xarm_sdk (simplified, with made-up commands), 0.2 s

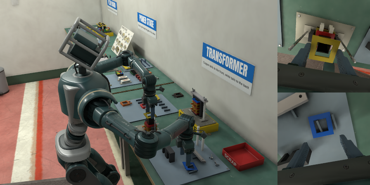R 420 -364 876, 0 0 -100, -16 -99 0, 76. L 385 -4 944, 0 0 -100, 0 -100 0, 61. Base. Camera -149 -1358 1776, 29 85 -43, 94 -34 -4
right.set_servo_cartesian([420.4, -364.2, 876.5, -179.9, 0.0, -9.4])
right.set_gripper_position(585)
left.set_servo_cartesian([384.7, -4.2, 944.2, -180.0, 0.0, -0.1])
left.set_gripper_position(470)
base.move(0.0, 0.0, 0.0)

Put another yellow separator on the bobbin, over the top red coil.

right.set_servo_cartesian([420.4, -364.3, 876.5, -179.9, 0.0, -9.4])
left.set_servo_cartesian([384.6, -4.2, 937.2, -179.6, -0.3, -0.1])
left.set_gripper_position(390)
base.move(-0.1, 0.0, 0.0)
